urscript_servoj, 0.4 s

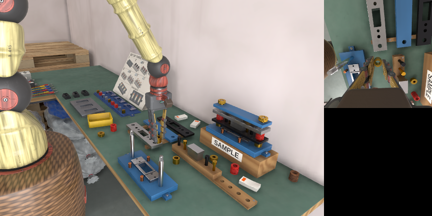R joints -16 9 37 103 0 31 -86, 496 134 94, 1 0 -100, 98 21 1, 25. Torso joints 304. Base. Camera 248 -696 570, 28 88 -38, 96 -29 2
servoj([-0.2798, 0.1533, 0.6410, 1.7905, -0.0003, 0.5438, -1.5015])
rq_move(206)
set_torso([0.304])
set_base([0.000, 0.000, 0.0000])

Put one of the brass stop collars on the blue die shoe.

servoj([-0.2894, -0.0458, 0.5812, 1.9227, 0.0021, 0.6742, -0.8987])
rq_move(223)
